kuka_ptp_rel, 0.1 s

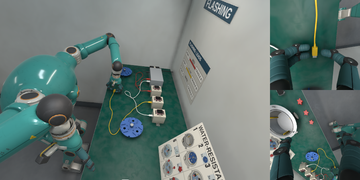R joints 118 118 -57 113 120 -115 -123, 337 -428 278, -1 0 -100, -90 43 0, 126, tips 0 -75 146, 12 74 147, -12 74 147. L joints 111 79 -87 131 95 -77 65, 379 207 13, -9 2 -100, -98 17 9, 26, tips 0 23 129, 12 -20 131, -12 -20 131. Torso joints 373. Base. Camera 499 -629 769, 4 76 -65, 99 3 10

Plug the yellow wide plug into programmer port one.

L: PTP_REL {A1 -0.26, A2 -0.19, A3 -0.12, A4 -0.08, A5 -0.35, A6 0.19, A7 0.09}
L: GRIP(23.8)
L: SET_thumb({thumb_x 0.0, thumb_y -1.0, thumb_z 0.1})
